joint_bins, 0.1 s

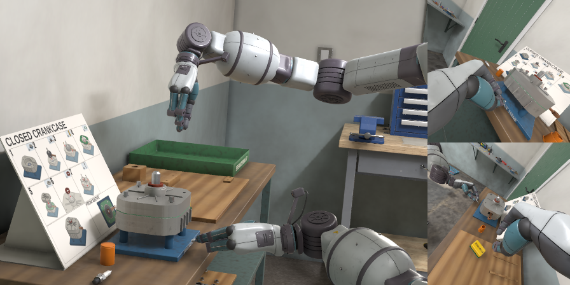R joints 80 43 -56 79 101 -83 -55, 756 -221 1106, 0 0 -100, 7 100 0, 10, tips 21 37 154, 24 81 155, 8 54 93. L joints 11 27 -42 117 -56 -66 152, 591 107 899, 88 -36 -31, -40 -91 -9, 0, tips 22 -44 153, 24 -71 155, 9 -54 84. Torso joints 544. Base. Camera 272 1553 1380, 21 -96 -17, -97 -23 7

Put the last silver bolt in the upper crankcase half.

128 128 128 128 128 128 128 23 128 128 128 128 128 128 128 128 128 131 131 127 132 137 127 115 0 128 128 128 128 128 128 128 128 128 128 128 128 128
